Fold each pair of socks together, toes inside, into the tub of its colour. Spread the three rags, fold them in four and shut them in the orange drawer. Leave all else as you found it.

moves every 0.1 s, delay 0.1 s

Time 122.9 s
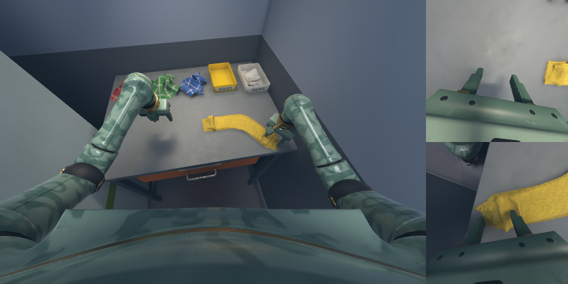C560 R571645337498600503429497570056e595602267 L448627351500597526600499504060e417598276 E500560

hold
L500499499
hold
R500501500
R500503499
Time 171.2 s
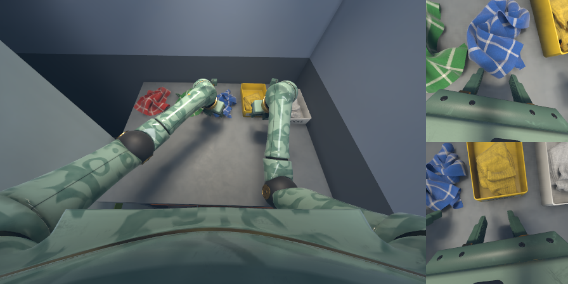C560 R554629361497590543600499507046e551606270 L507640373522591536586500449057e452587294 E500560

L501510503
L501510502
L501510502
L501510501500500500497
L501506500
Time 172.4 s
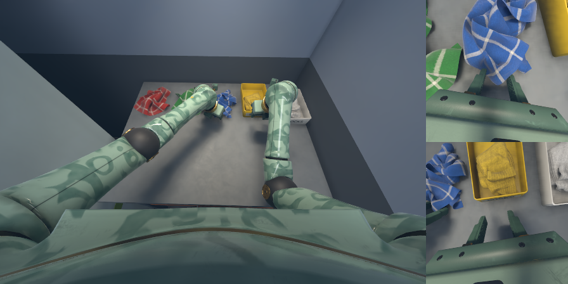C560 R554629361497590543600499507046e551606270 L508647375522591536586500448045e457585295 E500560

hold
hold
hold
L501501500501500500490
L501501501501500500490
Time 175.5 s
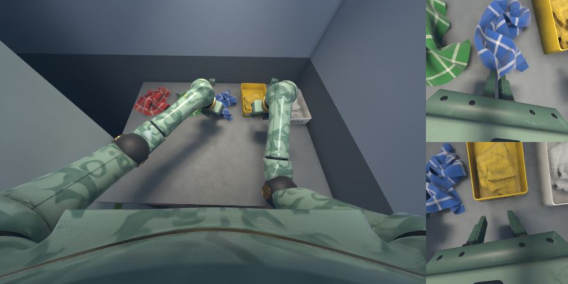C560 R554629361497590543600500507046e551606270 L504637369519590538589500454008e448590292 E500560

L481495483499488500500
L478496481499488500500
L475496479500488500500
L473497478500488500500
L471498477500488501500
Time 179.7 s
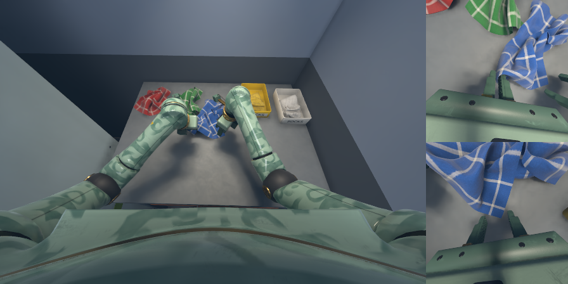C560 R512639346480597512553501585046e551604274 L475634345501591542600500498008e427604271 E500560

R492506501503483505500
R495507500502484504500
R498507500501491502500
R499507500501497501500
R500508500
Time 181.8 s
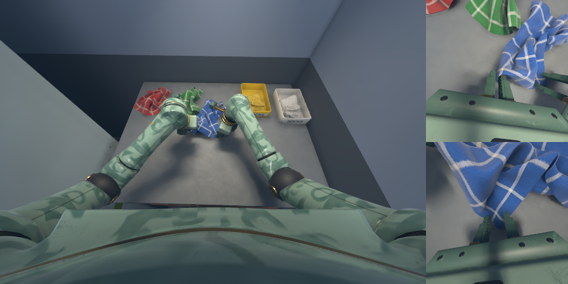C560 R509647346471595511531499595021e556604275 L475634345501591542600500498008e427605271 E500560

R500503499499500500492
hold
R500503498499500500494
R500503498499500500494
R500503499499500500495
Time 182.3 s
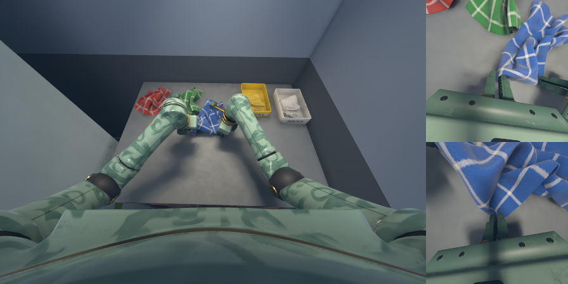C560 R509646346471595510531499595004e556604275 L475634345501591542600500498008e427605271 E500560

hold
hold
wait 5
R506493498503504495500 L501497499501501500500
R512483497507509490500 L503494498502503501500
R515475498509511488500 L503491497502503502500
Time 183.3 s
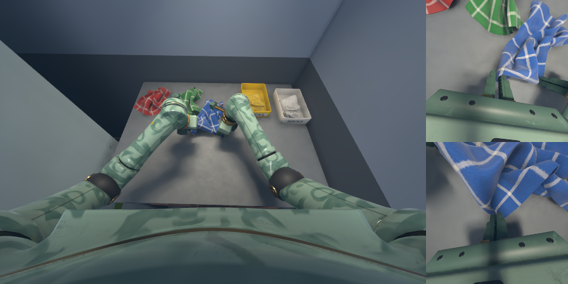C560 R510646346473596512533498594002e556605274 L475633345501590543600500498008e427604271 E500560

R515474498508510488500 L504489498502503502500
R516473499508510487500 L505489499503504502500
R516474500508511488500 L505488500503504502500
R515475501509511495500 L504486501504503502500
R513474502510511502500 L505485502505503502500
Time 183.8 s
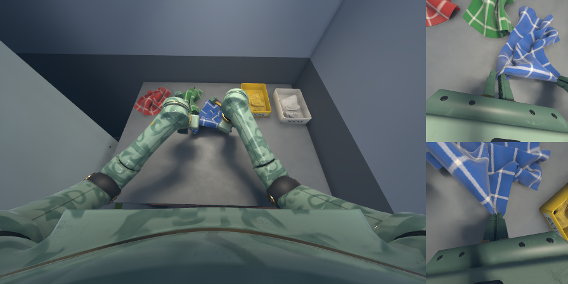C560 R518633345498595530548475584002e553607270 L477628344501588547599504491009e427604271 E500560

R513475502511512505500 L506483503506504502500
R513475502511512505500 L506482503506504503500
R513475502510512505500 L506480504506504503500
R514475503510511505500 L506478505506504503500
R514475504511511506500 L507476506506504502500
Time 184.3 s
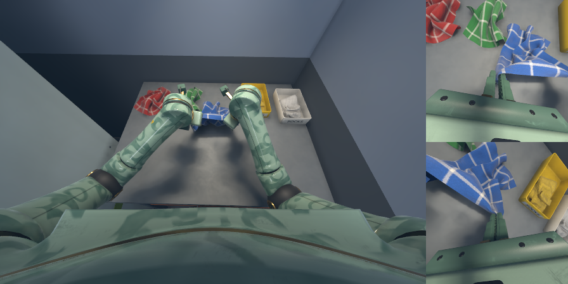C560 R525619346499588547566465567002e554609265 L480619346500583555598510485009e429603274 E500560

R514475503511511506500 L508476506506504502500
R514475504511512506500 L508475507506503503500e506492512
R514478504510511505500 L508475507505503503500
R509486503506507502500 L505484505503502501500
hold
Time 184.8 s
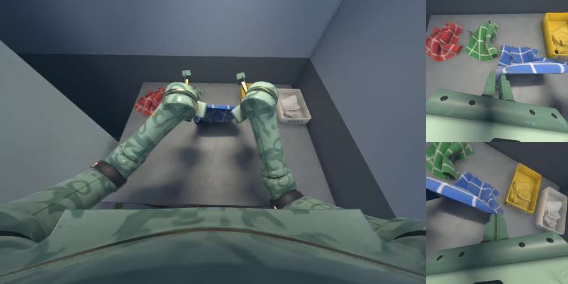C560 R531607349500578563581464545002e556610263 L485607349501577563596516479009e432600279 E500560

hold
hold
hold
B497499500
B488495498
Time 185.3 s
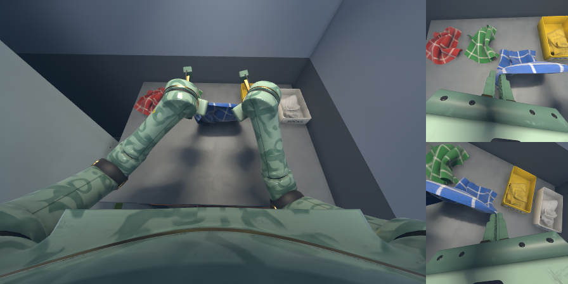C560 R532605349501576565582463543002e556610263 L486605350502577564596516478009e432600280 E500560

L498499499 B475489496
B462484494
B455481494
B453480493
R501501500 B457482494
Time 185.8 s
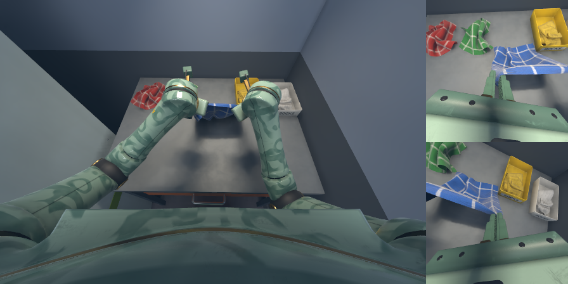C560 R532605349501576565583463543002e556610263 L485605350502577564596516478009e432600280 E500560

B465485495
B478491497
hold
hold
hold
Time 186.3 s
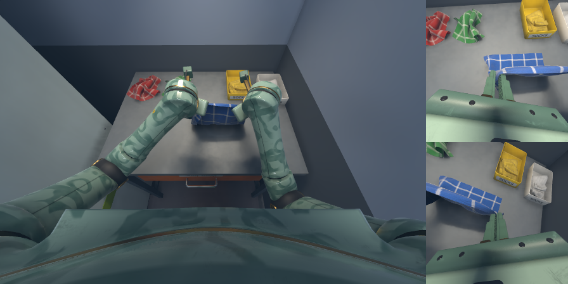C560 R532605349500576565583463543002e556610264 L485605350502576565596516478009e432600281 E500560

hold
hold
hold
hold
hold
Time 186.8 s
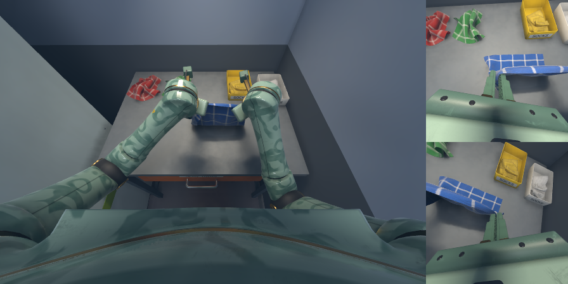C560 R532605349501576565582463543002e556610263 L486605350502577564596516478009e432600280 E500560

hold
R500499499500500500500 L500499499500500500500
hold
hold
hold
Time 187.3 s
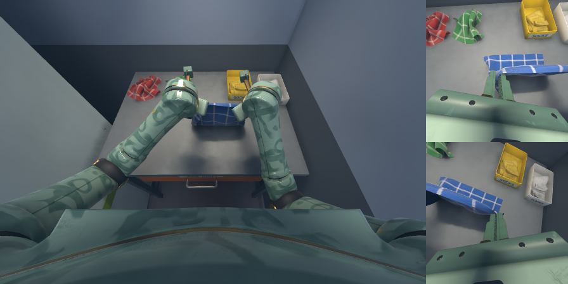C560 R532605349500576565583463543002e556610263 L486605350502577564596516477009e432600280 E500560

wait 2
R501502499 L499502499
R502510495499498500500 L503509494498499500500
R503518490498495501500 L506517489496498500500
R504522487498494502500 L508522486495498501500
R504523486498494503500 L509522485495498501500
R503522486498494502500 L508522485495498500500
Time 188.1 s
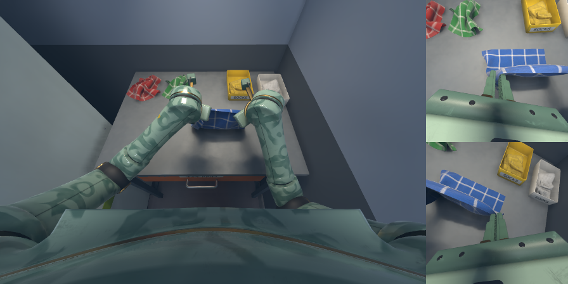C560 R533611346496577563581465548002e561612258 L488611346501579561596515478008e434602277 E500560

R504521487497494502500 L507522486495498500500
R504521486496496501500 L507522485495499500500
R505522485494498500500 L507522485494500500500e501505493
R505521484494500499500 L506522484494500500500
R506521485493500499500 L506522485493500500500
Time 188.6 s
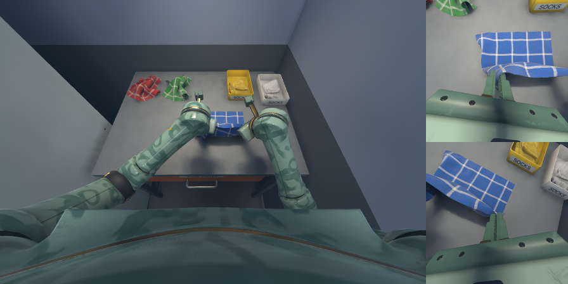C560 R535623338489581558578471556002e570615250 L492623339499585553597514479008e437605273 E500560

R507518487493500499500 L507520487493500500500
R509516490494500499500 L508518490494500500500
R512513493494500499500 L511515493495500500500
R515510495495500499500 L515512495495500500500
R519508496495500499500e512498499 L519509496495500500500
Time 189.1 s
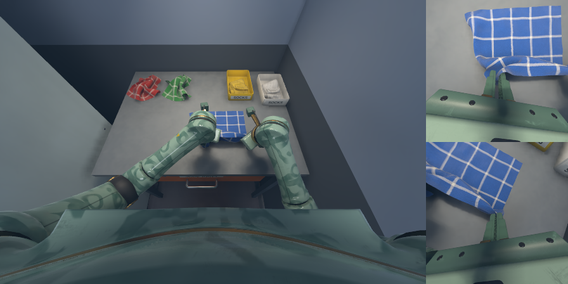C560 R540632332491587548577476559002e572615245 L496633333499590543597511478008e441607270 E500560

R522507497495500499500e513498500 L522508497495500499500
R524507497495500499500 L524508497495500499500
R522506498496500499500 L523508498496500500500
R522506499496500499500 L522507498496500500500
R520506499496500499500 L520507499497500500500
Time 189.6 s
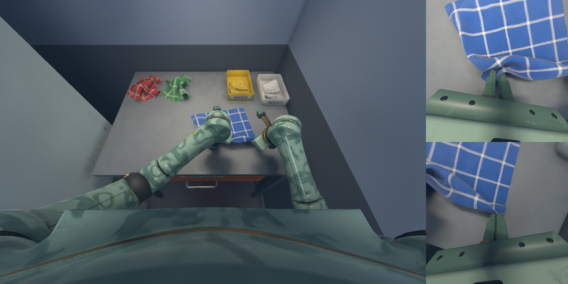C560 R551636331492591541577479561002e578614245 L508638331499594535597509477008e451606272 E500560

R520506499497500499500 L520507499497501500500
R520506499497500499500 L519507500497501500500e514493508
R519505500497500500500 L519507500497500499500e514492508
R518504501497500500500 L517506500497500499500e513493506
R511503500 L512503500
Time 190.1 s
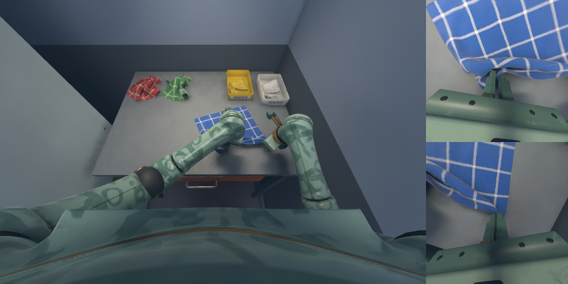C560 R562640331493593535576482562002e583613245 L518642331499596529597508476008e460602275 E500560

L504501500500500500500
hold
hold
hold
hold
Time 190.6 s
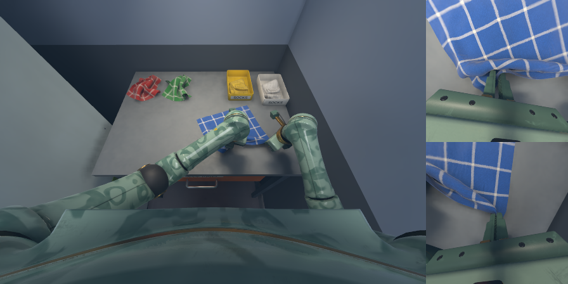C560 R565640331493594534576483562002e584613246 L521643332500596528597507476008e462601276 E500560

L500499500499500500510
L499499500499500500516
L498499500499500500500
L496499499498500500512
L496498499
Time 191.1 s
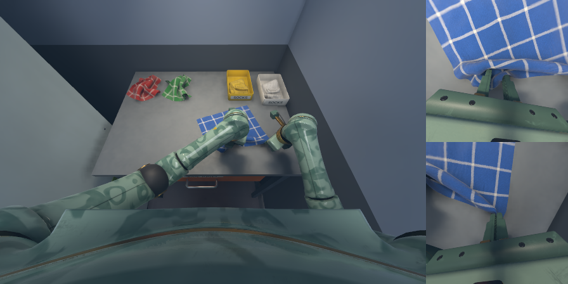C560 R565640331493594534576483562002e584613246 L521643332500597526597507476036e462601276 E500560

L495497499498500500504
L494493499498502501500
L493488498498504501504
L491484497498506501500
L488483496498506502500
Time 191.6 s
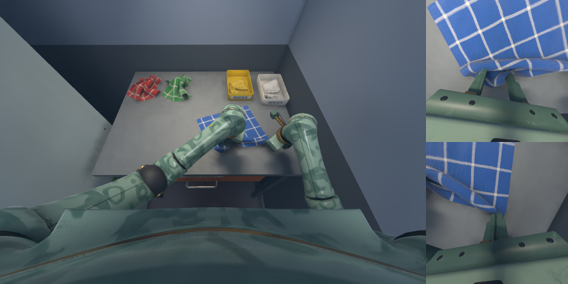C560 R565640331493594534576483562002e584613246 L517639331500597523596506472044e461602276 E500560

L484485492498508502500
L480489487497510502500
L474492480497511503500e484511486
L472494477498511503500
L481497484499507502500
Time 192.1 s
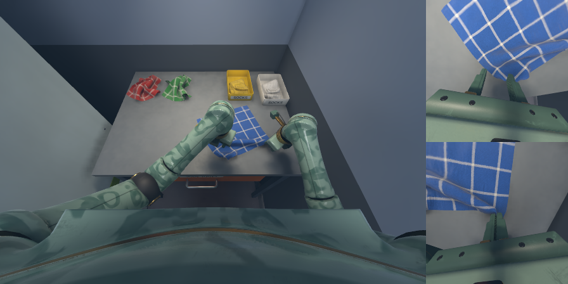C560 R565641331493594534576483562002e584613246 L507633324500598519589508456044e456605271 E500560

hold
hold
L500500500499500500500
L500500500
hold
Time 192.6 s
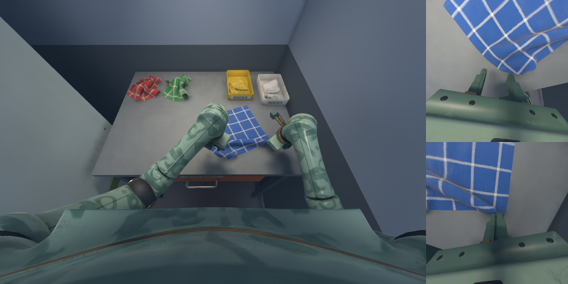C560 R565641331493594534576483562002e584613246 L504633321500598518587509452044e453607268 E500560

hold
hold
R500503498497497498500 L516507493496502500485
R500507495495493497500 L531515488493505499470
R501509495493491496500 L532518488492506499500
R501507495493491497500 L522516490492506498500
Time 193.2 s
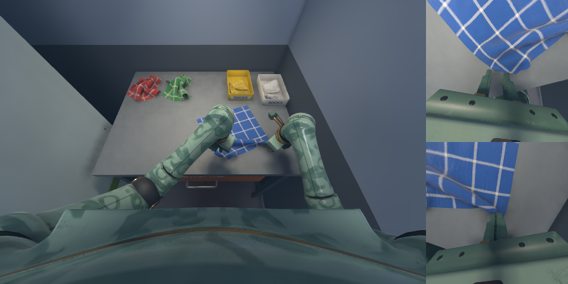C560 R565642330494595530573483567002e585613247 L510636319501599512586505449014e457606269 E500560

R500505496495494497500 L511514494
R500503497 L503514498498501499500
R501503498498500500500 L500513500
R501503498 L500512500
R501502499498500500500 L500511500
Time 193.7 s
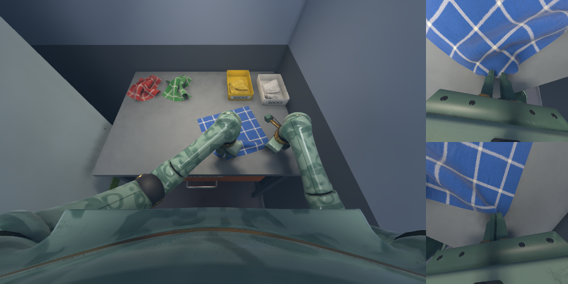C560 R565645329496597522566486574002e585612249 L516644317503600504583500444014e459605270 E500560

R501501498 L499509499
L499505499
R500500499
L500500500500500500497
L500500500500500500509
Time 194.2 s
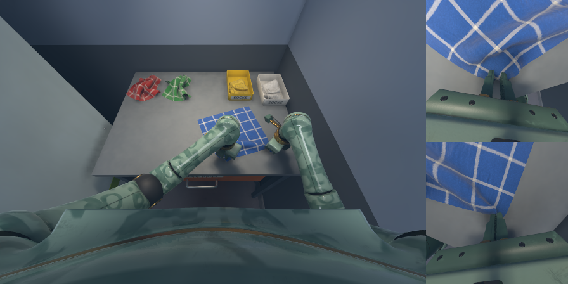C560 R566646328496598521566487574002e585612249 L516648317503600504583500444014e458606270 E500560

hold
hold
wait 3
R500500499 L500501499
R501500497499500500500 L499502498
R502500493 L497501496
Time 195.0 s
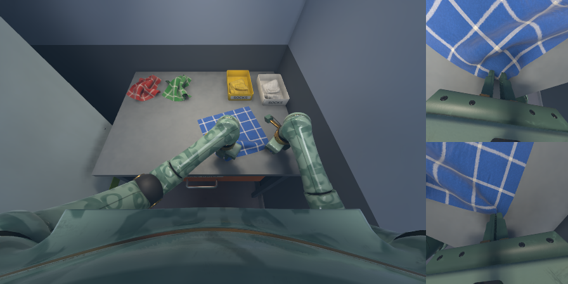C560 R565646328496598521566487574002e585612249 L516648317503600505583500444013e458605270 E500560

R503500488498500499500 L494501493
R504500485 L492501491
R504500483498500499500 L491501491
R503500483498500500500 L492501491
R502500484498501500500 L493501493
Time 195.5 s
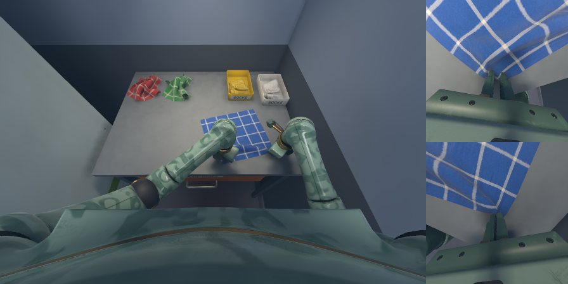C560 R567646321497598518566489574002e586612244 L513648313503600505583500444013e455608267 E500560

R501500486 L494501494
R499500487499502500500 L494501496
R499500487498502500500 L494501496
R499500486 L495501496
R499501487499502500500 L495501496
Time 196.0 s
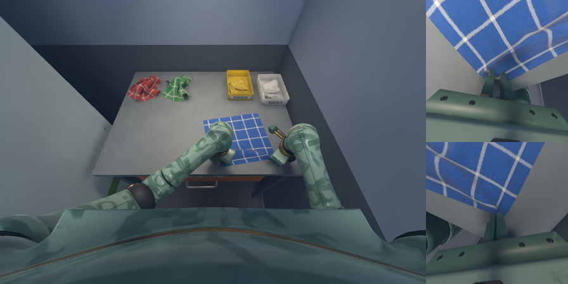C560 R567646314497599515568491573002e587613238 L510648310503600505583500444013e453609265 E500560

R499501486499502500500 L495501497
R498500488498502500500 L496501498
R498500492 L497501499
hold
hold
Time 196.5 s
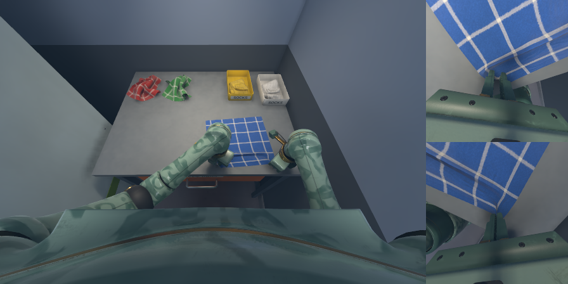C560 R567646308497599514570492571002e586613233 L509648309503600505583500444013e452610263 E500560

hold
L502491503501500500517
L505482507502500499537
L511484514504499497500
L516492519506497496520
L520497526507496496500
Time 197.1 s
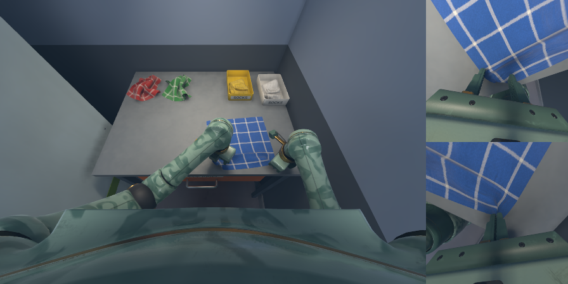C560 R567647308497599514570492571002e586613233 L511643312505600508583500444050e454609265 E500560

L523498531508496495520
L524498533508496495500
L523499533508496495506
L521504530
L518509526
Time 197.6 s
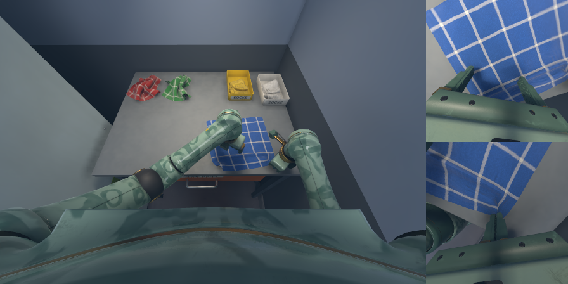C560 R567647308497599514570492571002e586613233 L523642328512597521587500451096e459603274 E500560

L511510516
L503509505
L500507500
L500506500
L500504500
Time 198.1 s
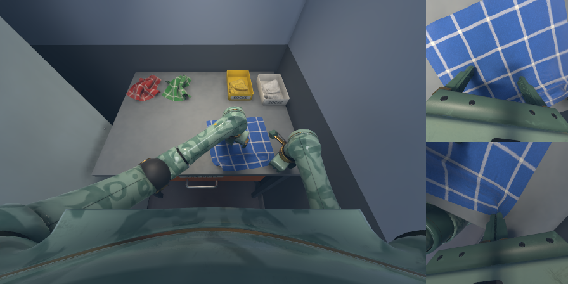C560 R567646308497599514570492571002e586613233 L527647335513597522587500451096e463599279 E500560

hold
L500501499500500500497
L500501499500500500496
hold
L499501500500500500503
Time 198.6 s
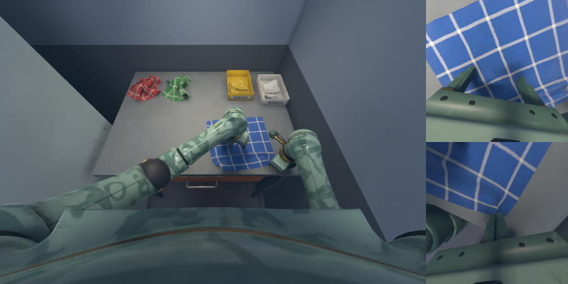C560 R567647308497599514570492571002e586613233 L528648335512597523587500451092e463599279 E500560

hold
hold
hold
R501500494
R502501489
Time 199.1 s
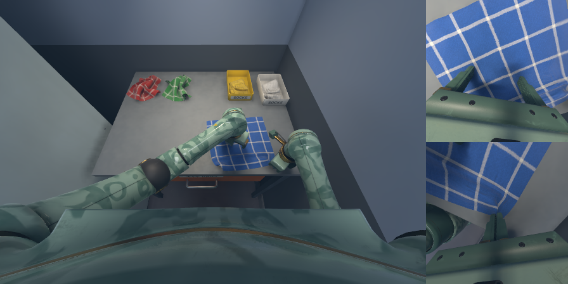C560 R567647308497599514570492571002e586613233 L527648335513597523587500451095e463599279 E500560

R502502486
R502502487
R501501492
hold
hold
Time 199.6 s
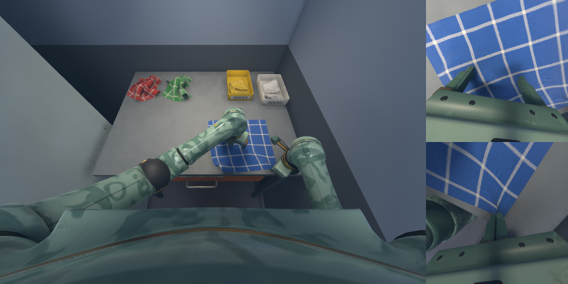C560 R568647303497599514570492571002e588612227 L527648335513597523587500451096e463599279 E500560

hold
R500500499500500500518
L500500500
R500500500
hold
R500500500500500500520
L500498499
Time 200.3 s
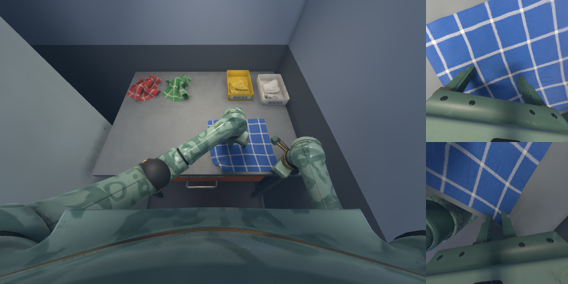C560 R568647302497599514570492571020e588612227 L527648335512597523587500451096e463599279 E500560

R501497502 L499495501500501499490
R501492506498499500500e493503511 L499492503501504499487
R501485512497499499504 L498487507502506499482
R502478519497500499500e494503532 L497481510502506499500e492495510
R503480518e503499529 L497483509502505499500
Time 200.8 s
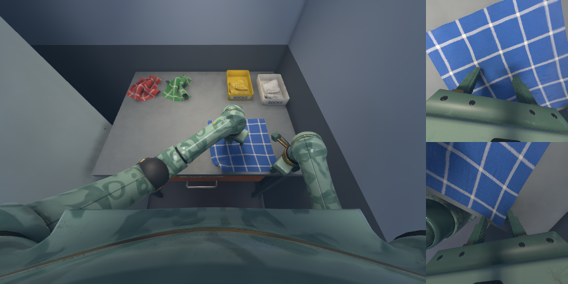C560 R568644305498599511569493572044e586613232 L527644337515596523585500447070e462598280 E500560

R502489510 L499491505
hold
hold
hold
hold
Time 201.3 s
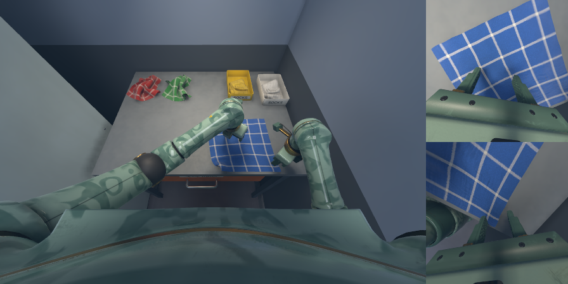C560 R569639310498599510569494572044e586613239 L526640339517596524582500443070e460597283 E500560

hold
R499500499
L499500500
hold
hold
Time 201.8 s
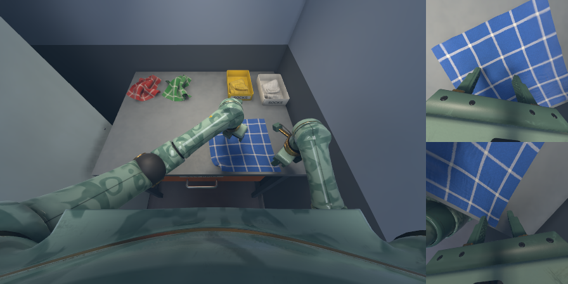C560 R568639310498599510570494572044e586613239 L526640339517596524582500443070e460597282 E500560

hold
B502504500
B507514500
L499500500 B514526500
B519533501
B519534501
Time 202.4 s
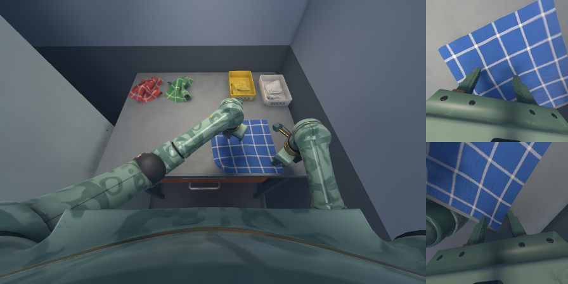C560 R568639310498599510570494572044e585613240 L526640340516596525582501443070e459597283 E500560

B514526500
hold
L503499498500500500500
L503499498
hold
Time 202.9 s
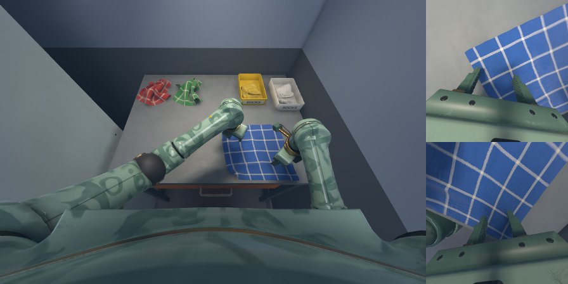C560 R569639310498599510570494572044e587613239 L526640339517596524582500443070e460597282 E500560

hold
hold
hold
hold
hold
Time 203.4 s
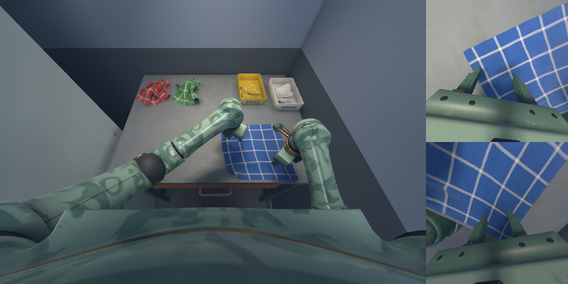C560 R568639310498599510570494572044e586613239 L526640339517596524582500443070e460597282 E500560

hold
R505500518499500500500e517493520 L497500506501502500495
R510501536498499500500e529485539 L494500512501503499490
R514501544497500499500e520485545 L492500515501504499500
R514500544497500499500e504488542 L492499515501504499495
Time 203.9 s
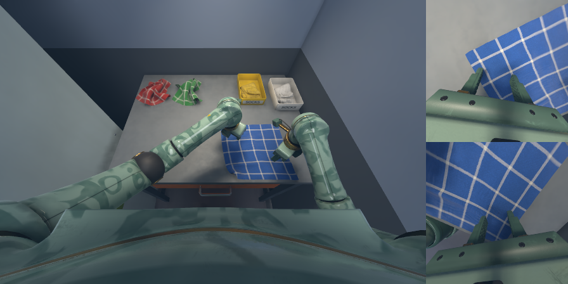C560 R570639317498600508569495572044e592610247 L525640342518595524581500441060e459596284 E500560

R513499543498499500500e495489540 L491499514501504499500
R513500544498499500500 L491499514501504499494
R513501545498500500500 L492500515501504499500
R513500545498500500500 L492500515501504499495
R513499544498499499500 L492499514502503499500
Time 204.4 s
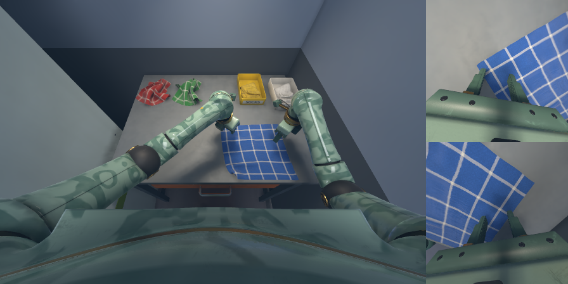C560 R577640340499600503569499573044e591603269 L521640349521595524576500435049e456594287 E500560

R512499540498499499500 L492499513502503499500
R508499526 L495500508
L498500503500501500500
hold
hold
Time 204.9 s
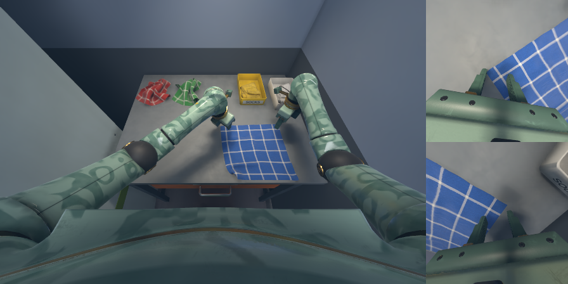C560 R582640356500600499568501573044e588594284 L518640355523594525573500432044e454592289 E500560

hold
hold
R499511506500500500496 L499509502500500500496
R498520511 L498518504
R499519509 L499518504
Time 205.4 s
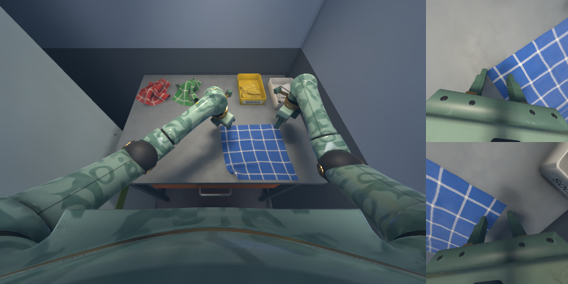C560 R581642357500600500568500573040e588593285 L517642355523594525573500432040e454592289 E500560

R500512504 L499511502
R500507500 L500506499
R499504499 L500504499
R499503499
hold
